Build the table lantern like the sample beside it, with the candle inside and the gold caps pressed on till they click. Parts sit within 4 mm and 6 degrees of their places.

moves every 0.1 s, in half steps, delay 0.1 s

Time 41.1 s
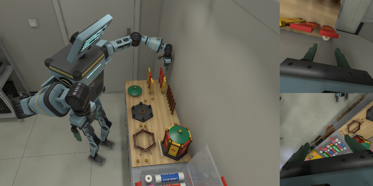C545 R450672363499600500538500592110e383652378 L575771603504600500488500599056e498699611

L500572502e511526486
L500578502
L500578500
L502568499
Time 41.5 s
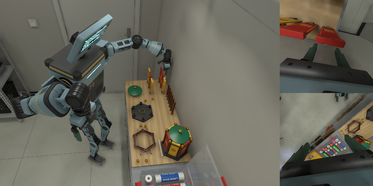C545 R450672363499600500538500592110e383652378 L574785603503600501488500599056e500704609

L500560500
L500550500
L500536500
L500524500
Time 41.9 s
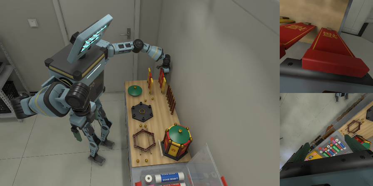C545 R450671363499600500538500592110e383652378 L574798603503600500488500599056e502711604

L502514500
L500508500
hold
L500500500
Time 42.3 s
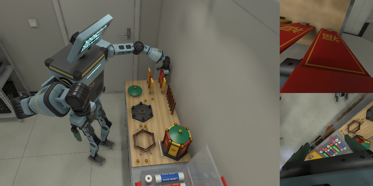C545 R450672363499600500538500592110e383652378 L574802603503600500488500599056e502714603

hold
L500500500500500500460
L500500500500500500460
L500500500500500500460
L500500500500500500460
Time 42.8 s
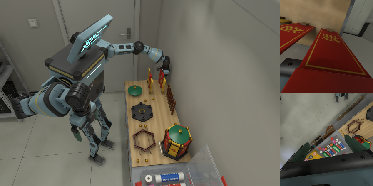C545 R450672363499600500538500592110e383652378 L574802603503600500488500599038e502714603

L500500500500500500490
L500500500500500500490
L500500500500500500490
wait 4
L500484500
L500466500
L500446500
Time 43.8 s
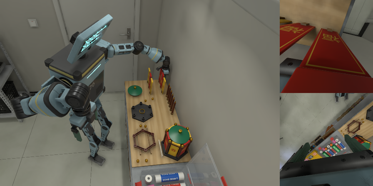C545 R450672363499600500538500592110e383652378 L574801603503600500488500599037e502713603

L498434500e491458521
L500418500e489452522
L500406500e486454523
R500502500 L498400500500500502500e485458521
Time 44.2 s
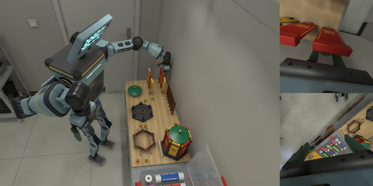C545 R449671363499600500538500592110e383652378 L575786603504600500488500599037e500705608

L499394496e486458517
L498396483500504500500e489460512
L496404466500508500500e495462505
L493420441500508500500
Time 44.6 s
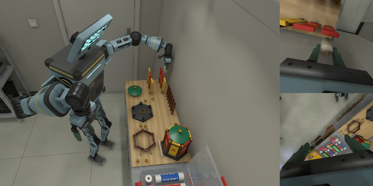C545 R449672363499600500538500592110e383652378 L574762601504600500490500599037e496693613

L489440417500508502500
L481462405500510502500
L474478399500510500500
L467494398500508500500e505486489
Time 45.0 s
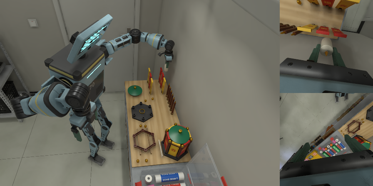C545 R450672363499600500538500592110e383652378 L572750586503600500496500600037e497690611

L460506400500506500500e507486487
L455514405500506500500e507492487
L450522406498506500500e510498486
L447524410498506500500e510498484
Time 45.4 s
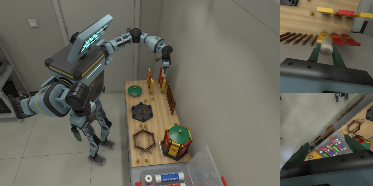C545 R449672363499600500538500592110e382652378 L562752562504600500502500600037e499687608

L442532413500506502500e516500477
L442534414500506502500e516502475
L441534418500506500500e517502471
L441536420498506500500e518502467
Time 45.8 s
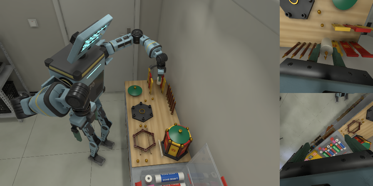C545 R450672363499600500538500592110e383652378 L550759543503600500506500600037e502687603

L441542420498506500500e522504460
L440546422500506500500
L442546423500506500500
L444546423500506500500
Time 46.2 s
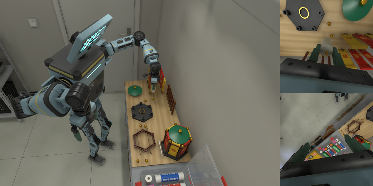C545 R450672363499600500538500592110e383652378 L538767528503600500510500600037e506688596

L444550425500506502500e525514436
L446556424500508502500e523516429
L452558425498508500500e519524426
L459558431499508498500e516530430
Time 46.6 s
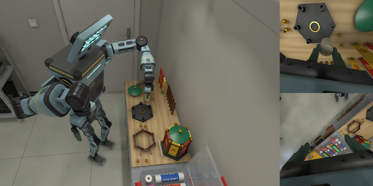C545 R450672363499600500538500592110e383652378 L526778511503600500515500599037e511692581

L464562442500508500500e514536433
L476552462500508500500e507530452
L489534479498506500500
L496518493500504500500
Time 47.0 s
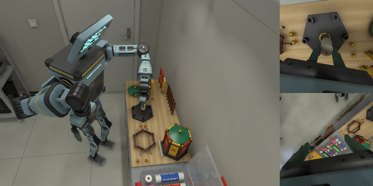C545 R450672363499600500538500592110e383652378 L518790499503600500521500598037e514698568

hold
hold
hold
L498500500500500502500
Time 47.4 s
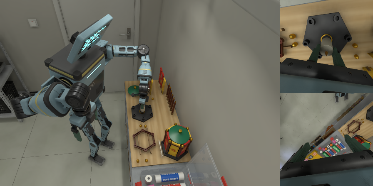C545 R450672363499600500538500592110e383652378 L518792498503600499522500597037e514700566

L498502500499500504500
L498506501499500504500
L500510500
L500514500
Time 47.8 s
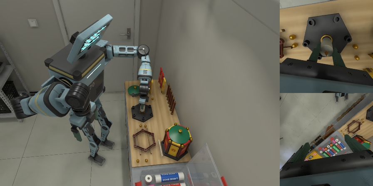C545 R450672363499600500538500592110e383652378 L517793498501600499522501597037e514701567

L500516500
L500516500
L500514500
L500510500
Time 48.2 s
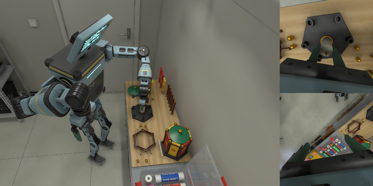C545 R450672363499600500538500592110e383652378 L517797498501600499522501597037e514703566

L500506500
L500504500
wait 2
L500500500
hold
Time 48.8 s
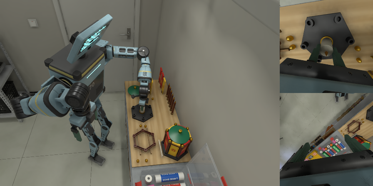C545 R449672363499600500538500592110e383652378 L517798498501600499522501597037e514704565

hold
hold
L500500500500500500521
hold
hold
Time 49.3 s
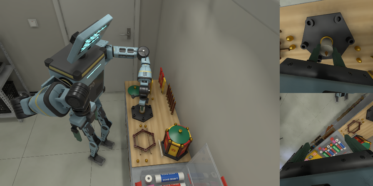C545 R449672363499600500538500592110e383652378 L517798498501600499522501597038e514704565

hold
hold
L500488500
L500472500500500500474
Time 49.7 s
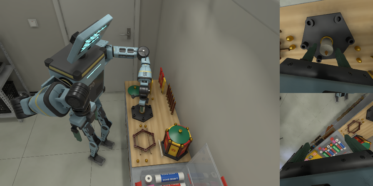C545 R449672363499600500538500592110e383652378 L517798498501600499522501597058e514704565

L500454500
L500440502
L511426505500502500500
L524418512500504500500e494452525
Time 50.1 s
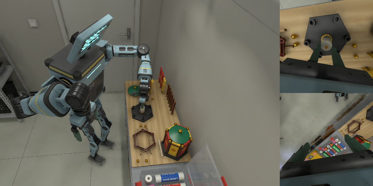C545 R449672363499600500538500592110e383652378 L517788498501600499522501597032e514699568

L544422521500508500500
L563434531501512502500
L577452539501516502500
L585464542500518500500
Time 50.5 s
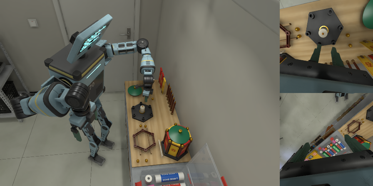C545 R449672363499600500538500592110e383652378 L526772502501600499528501596032e513691575

L588478545500518500500
L590484546502518500500
L592492546502518500500e500504500
L590496544500518500500
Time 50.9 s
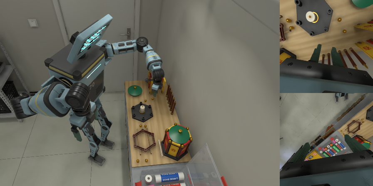C545 R449672363499600500538500592110e383652378 L545766512500600499541501591032e512691579

L590500544500518500500
L590506546502518500500
L588508543502518499500
L581510540500518498500
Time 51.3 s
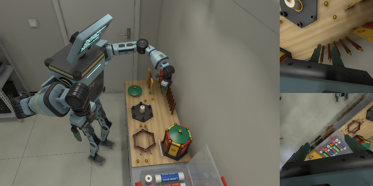C545 R450672363499600500538500592110e383652378 L567767523499600500554501584032e513696574

L564510532500514498500
L546508523500510500500
L526504512
L510502502500502498500
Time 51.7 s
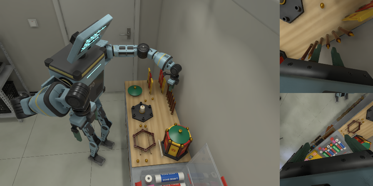C545 R450672363499600500538500592110e383652378 L579768529499600499561501579032e514700568

hold
hold
L500508500
L498520500
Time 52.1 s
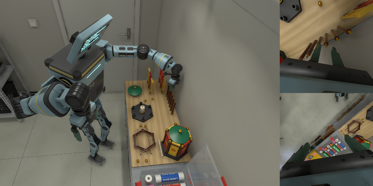C545 R449672363499600500538500592110e383652378 L580769529500600499562501579032e514701567

L498536500
L500548500e500518492
L500552500
L500546500
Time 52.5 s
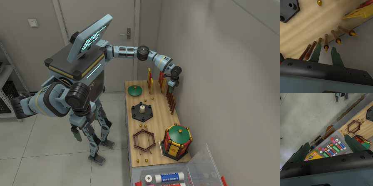C545 R450672363499600500538500592110e383652378 L580776529500600500562500579032e514704566

L500532500
L502518500
L500508500
L500502500
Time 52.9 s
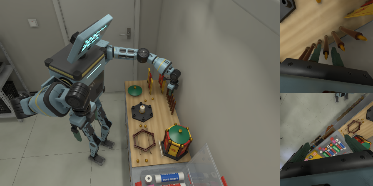C545 R449672363499600500538500592110e383652378 L580783529500600500562501579032e514708564

hold
L500500500500500500468
hold
hold
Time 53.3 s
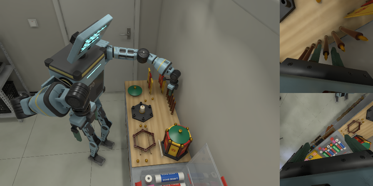C545 R449672363499600500538500592110e383652378 L580783529500600500562500579024e514708564

hold
L500498500
L500482500
L498462500
